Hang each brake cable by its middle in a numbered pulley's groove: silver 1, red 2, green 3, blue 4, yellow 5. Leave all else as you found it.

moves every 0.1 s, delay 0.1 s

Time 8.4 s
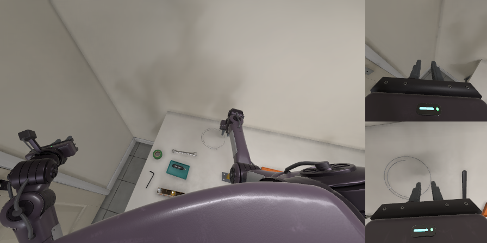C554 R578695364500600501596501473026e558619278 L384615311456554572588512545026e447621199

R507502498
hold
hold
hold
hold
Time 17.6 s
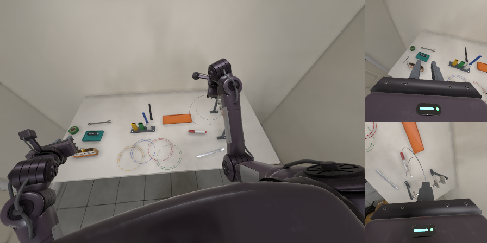C554 R539619382505592539516460590000e551615286 L384615312456553572588512545026e446621200

hold
hold
hold
hold
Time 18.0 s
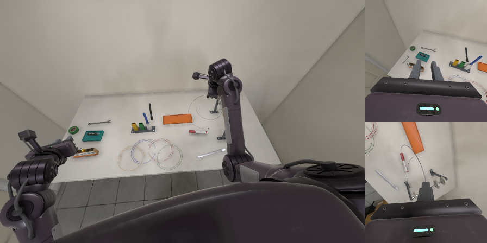C554 R539619381505592539516460590000e553615285 L385615311456554572588512545026e447621198

hold
hold
hold
hold
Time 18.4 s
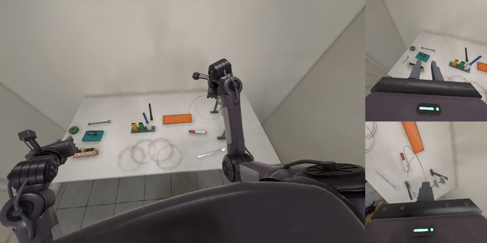C554 R539619381505592539516460590000e552615285 L384615311456554572588512545026e447621199

hold
R506493496501497500500
R510486494501493500500
R510483494501492500500
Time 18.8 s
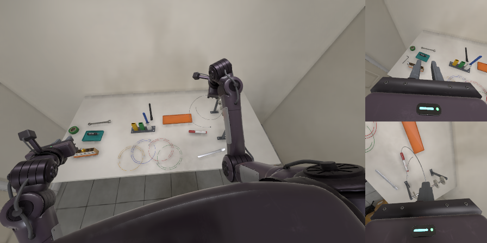C554 R541617380504592540513460591000e550616284 L384615311456554572588512545026e447621199

R509484496501493499500
R509484496501493499500
R509484496501493499500
R509484496501493499500
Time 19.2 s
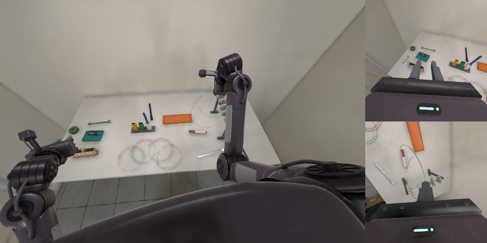C554 R545610379500591542502458591000e545614286 L384615311456554572588512545026e447621199

R507486497501493500500
R505489498500495500500
R503493499500497499500
R502496499
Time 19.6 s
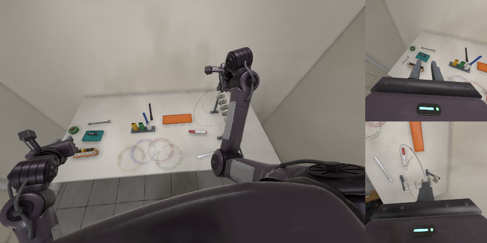C554 R547605378497591542494458590000e542613287 L384615311456554572588512545026e447621199

hold
hold
hold
hold
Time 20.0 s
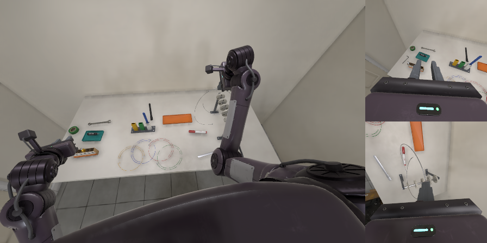C554 R547604378497591542493458590000e541612288 L384615311456554572588512545026e447621199

hold
hold
hold
hold
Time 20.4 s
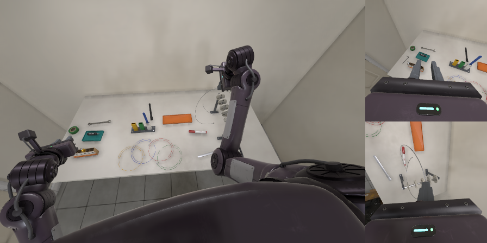C554 R547604378497591542493458590000e542612288 L384615311456554572588512545026e447621199

hold
hold
hold
hold
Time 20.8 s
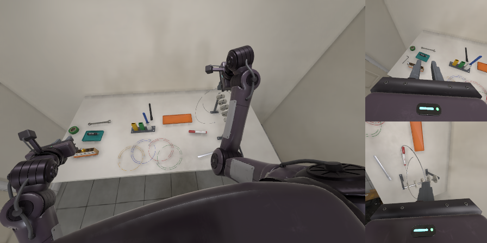C554 R547604378497591542493458590000e542612288 L384615311456554572588512545026e447621199

hold
hold
hold
hold
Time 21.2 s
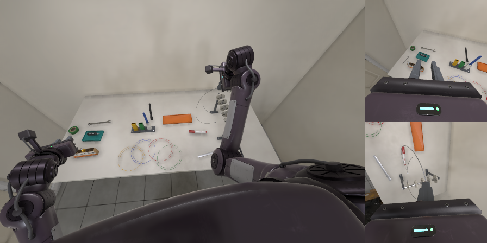C554 R547604378497591542493458590000e542612288 L384615311456554572588512545026e447621199

hold
hold
hold
R502499499
R510500499
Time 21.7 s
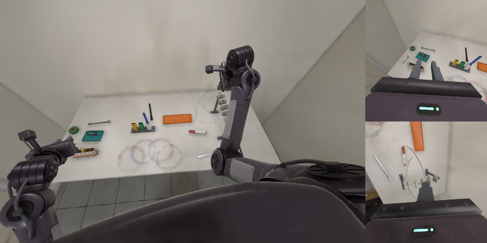C554 R547604378497591542493458590000e542612288 L384615311456554572588512545026e447621199

R520501500
R529502500
R537504500
R542504501499499500500
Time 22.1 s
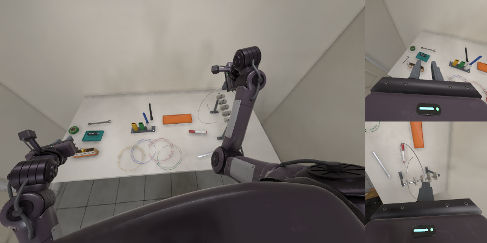C554 R557605378497591542493458590000e543612289 L384615311456554572588512545026e447621199

R543504501
R542508501
R540511501499500500500
R536514501498500500500
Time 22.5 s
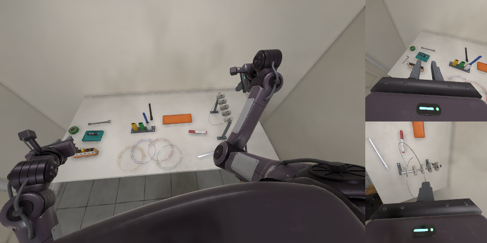C554 R573608379496591541492459591000e545610292 L384615311456554572588512545026e447621199

R533518501497500500500
R528522501497500499500
R523525500497501499500
R516528498496501500500
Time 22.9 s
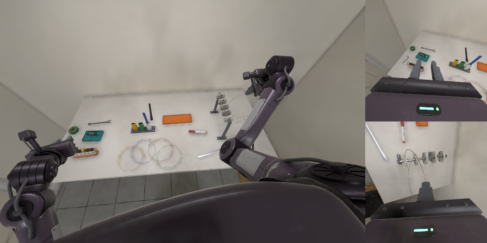C554 R589618381496593536492463593000e552610294 L384615311456554572588512545026e447621199

R510529497496501500500
R503530497496501500500
R498531496496502500500
R493528494496502500500
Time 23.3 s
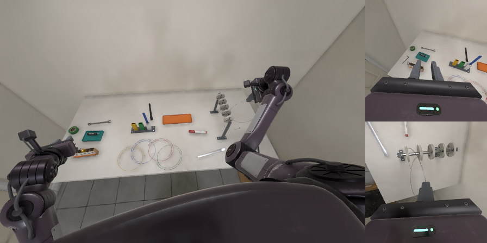C554 R593631380496595530493469595000e556612290 L384615311456554572588512545026e447621199

R489524493496503500500
R484519492497503500500
R481516491498503500500
R479513491498504501500
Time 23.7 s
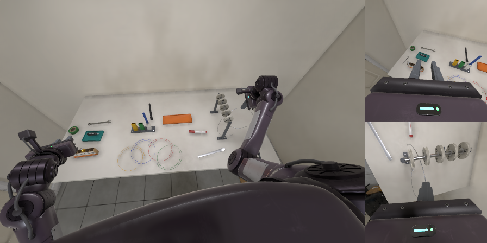C554 R588641378497597525497475597000e557615286 L384615311456554572588512545026e447621199

R480511491498504501500
R482509491498503501500
R484509492498503501500
R488508494
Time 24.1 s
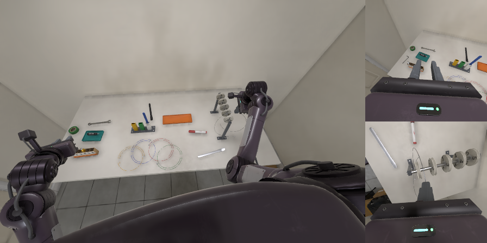C554 R580646375498597523503477597000e555618281 L384615311456554572588512545026e447621199

R491507495499501500500
R494504497
R497503499
hold
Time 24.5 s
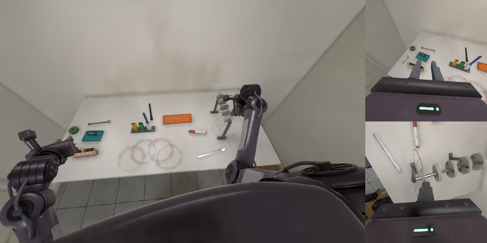C554 R575650373498598521505479598000e555619278 L384615311456554572588512545026e447621199

hold
hold
R500499498
hold
